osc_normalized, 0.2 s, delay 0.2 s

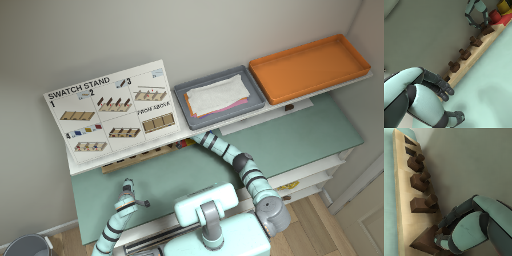R 670 0 61, 7 8 -99, 75 66 10, 10, tips 13 26 104, 18 48 106, 4 50 105. L 457 230 104, 21 -2 -98, -97 9 -21, 29, tips 13 -19 104, 18 -60 105, 3 -60 105. Base. Camera -142 106 1449, 51 -15 -85, -34 -94 -4

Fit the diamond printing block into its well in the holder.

[-0.002, 0.002, -0.005, 0.000, 0.000, 0.000, 1.00, 0.000, 0.000, 0.000, 0.000, 0.000, 0.000, 0.000, 0.000, 0.000, 0.000, 0.000, 0.000, 0.000, 0.000, 0.000, 0.29, 0.000, 0.000, 0.000, 0.000, 0.000, 0.000, 0.000, 0.000, 0.000, 0.000, 0.000, 0.000]
